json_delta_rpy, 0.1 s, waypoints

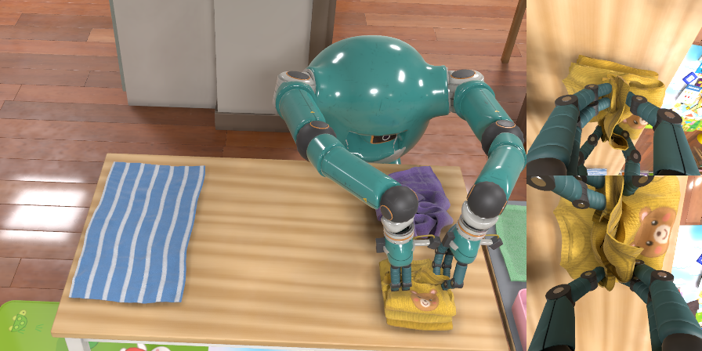R 690 -48 850, -1 15 -99, 100 -4 -1, 15, tips 0 -21 145, 12 12 146, -12 11 146. L 694 50 856, 2 -16 -99, 100 1 2, 14, tips 0 19 145, 12 -11 146, -12 -12 146. Base. Camera 1581 -403 1993, -73 5 -68, 5 100 2

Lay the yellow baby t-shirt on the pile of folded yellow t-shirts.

{"right": {"position": {"x": 0.2, "y": 0.2, "z": -0.2}, "grip": 0.11, "thumb": {"thumb_x": 0.0, "thumb_y": 1.1, "thumb_z": -0.2}, "index": {"index_x": 0.0, "index_y": -0.7, "index_z": -0.2}, "middle": {"middle_x": 0.0, "middle_y": 0.3, "middle_z": 0.1}}, "left": {"position": {"x": 1.1, "y": 0.4, "z": -1.5}, "rotation": {"roll": 0.2, "pitch": -0.5, "yaw": 0.0}, "thumb": {"thumb_x": 0.0, "thumb_y": 0.9, "thumb_z": 0.4}, "index": {"index_x": 0.0, "index_y": 0.1, "index_z": 0.0}, "middle": {"middle_x": 0.0, "middle_y": -0.2, "middle_z": 0.1}}, "base": {"forward": -0.3, "left": 0.1, "turn_left": 0.0}}
